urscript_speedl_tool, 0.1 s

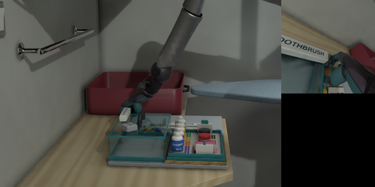R -41 504 1651, 0 100 0, -89 0 46, 31, tips 15 24 125, 24 69 126, 6 70 125, -10 40 66, -21 39 60. Base. Camera 541, 0 23 97, 100 2 0

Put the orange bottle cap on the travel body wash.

speedl(in_tool([0.000, 0.000, 0.000, 0.00, 0.00, 0.00]), a=5)
rq_move(171)
set_thumb([0.000, 0.000, 0.000])
set_index([0.000, 0.000, 0.000])
set_middle([0.000, 0.000, 0.000])
set_ring([0.000, 0.000, 0.000])
set_little([0.000, 0.000, 0.000])
set_base([0.000, 0.000, 0.00])
